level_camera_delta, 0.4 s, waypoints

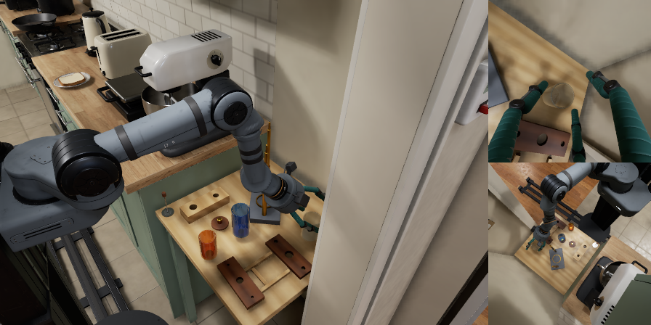R 210 784 732, 63 73 24, 69 -68 25, 92. Base. Camera 890, -1 62 78, 100 1 0

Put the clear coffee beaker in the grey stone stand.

R512527504500500500500 B500500500
